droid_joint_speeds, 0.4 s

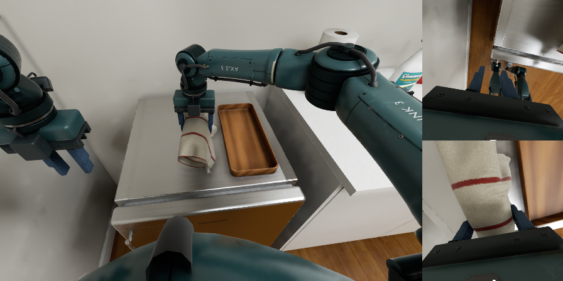R joints 91 9 -100 61 -83 82 -119, 555 -35 951, -2 1 -100, -16 -99 0, 74. L joints 109 58 -99 124 -78 90 -116, 366 217 1051, 0 1 -100, -4 -100 -1, 35. Torso joints 425. Base. Head -9 46. Camera 109 -12 1353, 68 -11 -72, -15 -99 0

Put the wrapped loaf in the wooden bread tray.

[-0.13, 0.19, -0.02, -0.15, -0.05, -0.09, -0.53, 0.35, 0.00, 0.00, 0.00, 0.00, 0.00, 0.00, 0.00, 0.68, 0.000, 0.000, 0.000, 0.000, 0.00, 0.00]
